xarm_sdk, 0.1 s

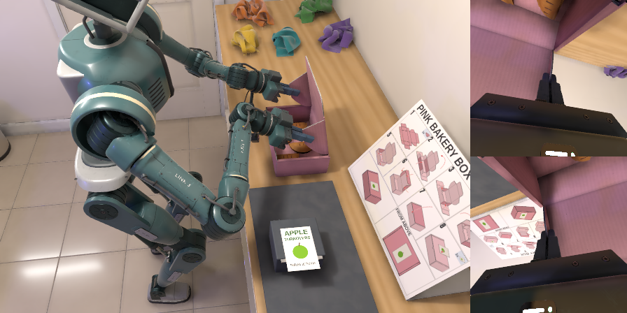R 537 -107 150, 91 -8 -42, 10 99 3, 2. L 541 107 148, 90 8 -42, -10 99 -2, 2. Base. Camera 275 -841 917, 4 67 -74, 100 -10 -3
right.set_servo_cartesian([536.6, -107.1, 150.5, 176.5, 65.3, 171.0])
right.set_gripper_position(15)
left.set_servo_cartesian([540.7, 106.6, 148.3, -176.9, 65.2, -171.2])
left.set_gripper_position(15)
base.move(0.0, 0.0, 0.0)

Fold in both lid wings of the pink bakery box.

right.set_servo_cartesian([524.5, -107.4, 136.5, 169.9, 75.1, 165.6])
right.set_gripper_position(0)
left.set_servo_cartesian([528.2, 106.4, 131.9, -175.5, 74.7, -170.8])
left.set_gripper_position(0)
base.move(0.0, 0.2, 0.0)
